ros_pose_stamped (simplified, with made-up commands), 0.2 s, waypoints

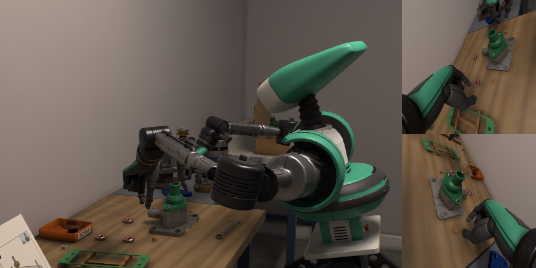R 484 -133 90, -1 1 -100, 71 71 0, 10, tips 15 28 124, 16 63 124, 6 43 74, -10 40 66, -21 39 59. L 492 215 137, 1 0 -100, -71 70 -1, 15, tips 15 -26 124, 15 -68 126, 6 -44 74, -10 -40 66, -21 -39 59. Base. Camera -102 1554 575, 31 -94 -17, -95 -31 1
right_pose: {position: {x: 0.4839, y: -0.1328, z: 0.0901}, orientation: {x: -0.384, y: -0.923, z: -0.004, w: 0.007}}
right_gripper: {position: 0.0097}
right_thumb: {thumb_x: 0.0153, thumb_y: 0.0282, thumb_z: 0.1238}
right_index: {index_x: 0.0157, index_y: 0.0626, index_z: 0.1245}
right_middle: {middle_x: 0.0062, middle_y: 0.0433, middle_z: 0.0736}
right_ring: {ring_x: -0.0097, ring_y: 0.0404, ring_z: 0.0655}
right_little: {little_x: -0.0213, little_y: 0.0388, little_z: 0.0591}
left_pose: {position: {x: 0.4924, y: 0.2151, z: 0.1373}, orientation: {x: -0.386, y: 0.923, z: -0.001, w: 0.004}}
left_gripper: {position: 0.0148}
left_thumb: {thumb_x: 0.0151, thumb_y: -0.0260, thumb_z: 0.1241}
left_index: {index_x: 0.0154, index_y: -0.0679, index_z: 0.1256}
left_middle: {middle_x: 0.0062, middle_y: -0.0436, middle_z: 0.0740}
left_ring: {ring_x: -0.0102, ring_y: -0.0404, ring_z: 0.0658}
left_little: {little_x: -0.0212, little_y: -0.0388, little_z: 0.0594}
base: {forward: 0.0000, left: 0.0000, turn_left: 0.000}

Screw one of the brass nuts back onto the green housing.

right_pose: {position: {x: 0.4836, y: -0.1379, z: 0.0392}, orientation: {x: -0.379, y: -0.925, z: -0.003, w: 0.007}}
right_gripper: {position: 0.0141}
right_thumb: {thumb_x: 0.0153, thumb_y: 0.0261, thumb_z: 0.1242}
right_index: {index_x: 0.0143, index_y: 0.0675, index_z: 0.1253}
right_middle: {middle_x: 0.0061, middle_y: 0.0433, middle_z: 0.0750}
right_ring: {ring_x: -0.0097, ring_y: 0.0405, ring_z: 0.0668}
right_little: {little_x: -0.0206, little_y: 0.0394, little_z: 0.0596}
left_pose: {position: {x: 0.4928, y: 0.2154, z: 0.1369}, orientation: {x: -0.386, y: 0.923, z: -0.001, w: 0.004}}
left_gripper: {position: 0.0137}
left_thumb: {thumb_x: 0.0155, thumb_y: -0.0264, thumb_z: 0.1239}
left_index: {index_x: 0.0153, index_y: -0.0667, index_z: 0.1250}
left_middle: {middle_x: 0.0060, middle_y: -0.0431, middle_z: 0.0742}
left_ring: {ring_x: -0.0104, ring_y: -0.0405, ring_z: 0.0658}
left_little: {little_x: -0.0209, little_y: -0.0390, little_z: 0.0599}
base: {forward: -0.0003, left: 0.0003, turn_left: 0.000}
